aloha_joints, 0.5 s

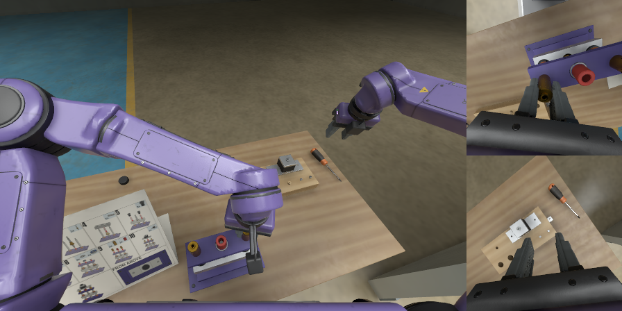R joints 146 58 39 106 77 83 23, 547 -331 312, 34 -6 -94, -17 -98 0, 38. L joints 119 13 81 125 87 87 -110, 266 -33 245, 0 0 -100, 19 98 0, 23. Torso joints 750. Base. Head 0 50. Camera 128 0 701, 64 0 -77, 0 -100 0
[2.075, 0.234, 1.409, 2.176, 1.522, 1.516, -1.928, 0.24, 2.544, 1.016, 0.689, 1.846, 1.340, 1.445, 0.407, 0.41, 0.750, 0.000, 0.000, 0.000, -0.001, 0.872]

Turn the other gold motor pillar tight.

[2.082, 0.234, 1.405, 2.180, 1.530, 1.505, -2.804, 0.18, 2.545, 1.016, 0.689, 1.847, 1.340, 1.445, 0.408, 0.41, 0.750, 0.000, 0.000, 0.000, -0.001, 0.872]
